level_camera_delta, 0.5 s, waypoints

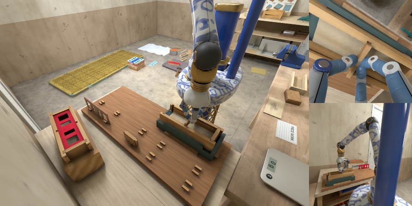R 139 416 392, -1 100 1, 76 2 -65, 2, tips 0 -13 145, 5 5 145, -6 5 144. Base. Camera 544, -1 65 76, 100 1 0

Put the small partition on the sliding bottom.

R500520500500500500518t500523486i475483477m524485479 B500500500
